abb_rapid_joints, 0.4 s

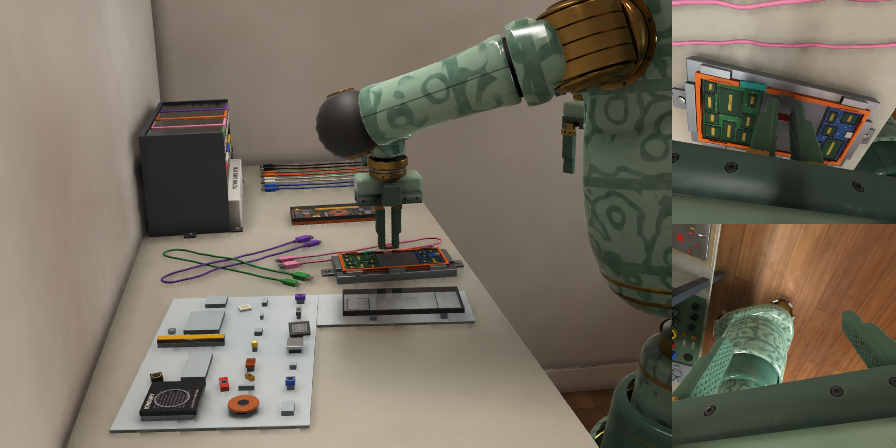R joints 102 61 -109 128 -126 91 -139, 379 -254 890, -1 0 -100, 0 -100 0, 110. L joints 76 35 -87 93 99 -96 54, 496 167 803, 0 0 -100, -56 -83 0, 13. Torso joints 295. Base. Camera -504 1121 1285, 73 -61 -31, -65 -76 -3
T_ROB_R: MoveAbsJ [101.8,61.1,-109.4,128.3,-125.9,90.9,-139.0], vmax, fine, tool0;
T_ROB_R: g_MoveTo 110.0;
T_ROB_L: MoveAbsJ [75.7,34.9,-87.1,93.0,99.4,-96.5,54.2], vmax, fine, tool0;
T_ROB_L: g_MoveTo 13.0;
Set_torso [295.3];
Set_base [0.0,0.0,0.0];

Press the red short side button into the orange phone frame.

T_ROB_L: MoveAbsJ [75.2,36.2,-87.3,94.7,99.0,-96.2,54.5], vmax, fine, tool0;
T_ROB_L: g_MoveTo 8.6;
